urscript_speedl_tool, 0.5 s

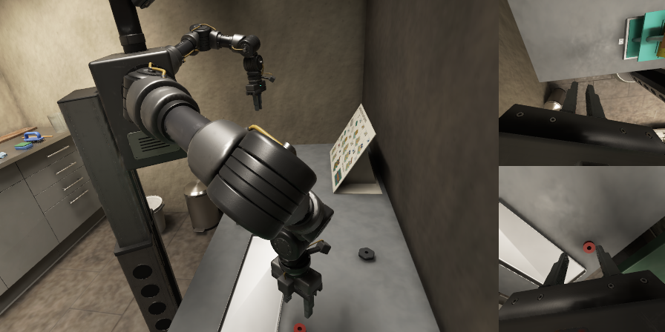R 38 612 467, 0 100 0, 69 0 -73, 52. L -3 368 1386, 0 100 0, -54 0 -84, 16. Base. Camera 1486, -6 44 90, 99 13 0

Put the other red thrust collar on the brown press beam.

speedl(in_tool([-0.024, 0.026, 0.023, 0.00, 0.00, -0.02]), a=5) # right
rq_move(135) # right
speedl(in_tool([0.000, 0.000, 0.000, 0.00, 0.00, 0.00]), a=5) # left
rq_move(217) # left
set_base([0.000, 0.000, 0.000])
